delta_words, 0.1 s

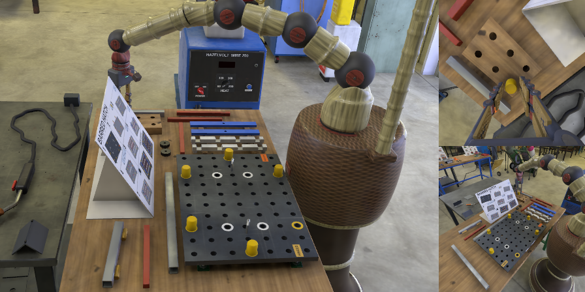R -305 873 1642, 1 100 0, -56 1 -83, 38. Base. Camera 933, 4 52 85, 100 -7 0

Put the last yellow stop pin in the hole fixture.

R right 0 close 38 B500500500
